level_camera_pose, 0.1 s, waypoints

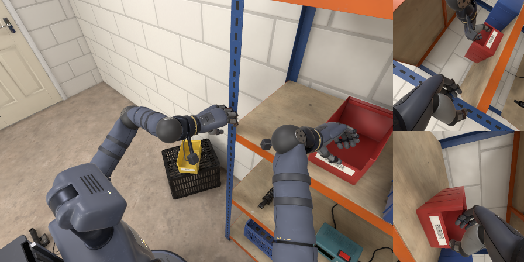R 356 507 401, 69 70 -21, 51 -25 82, 36, tips 15 21 124, 21 72 126, 4 72 125, -13 73 121, -28 74 110. L 62 528 546, 41 77 50, -83 54 -14, 35, tips 15 -22 124, 21 -72 126, 4 -72 126, -13 -73 121, -28 -74 110. Camera 1707, -6 70 71, 100 8 0
R589627350569570479551475582036t500500500i500500500m500500500r500500500l500500500 L515632386541577550417554486035t500500500i500500500m500500500r500500500l500500500

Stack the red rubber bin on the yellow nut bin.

R589627350569570480550475583035l500499500 L515632387541577549417554486035i500501500r500501500
